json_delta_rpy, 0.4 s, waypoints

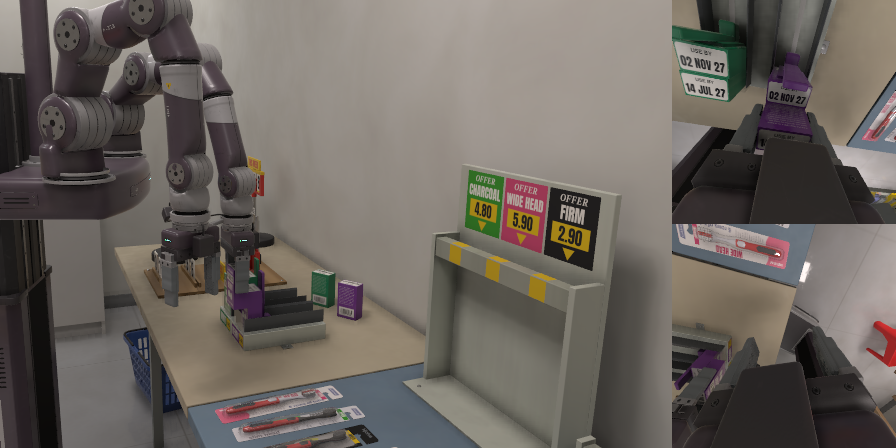R 280 -320 197, 0 1 -100, -74 -67 -1, 79. L 356 -96 143, 0 0 -100, 30 -95 0, 59. Base. Camera 387 -1426 570, 13 97 -21, 99 -13 3

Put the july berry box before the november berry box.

{"right": {"position": {"x": 0.3, "y": 0.4, "z": -0.1}}, "left": {"position": {"x": 30.4, "y": 9.8, "z": -17.7}, "rotation": {"roll": -0.1, "pitch": -0.2, "yaw": 0.1}, "grip": 0.60}, "base": {"forward": 0.1, "left": 0.0, "turn_left": 0.0}}
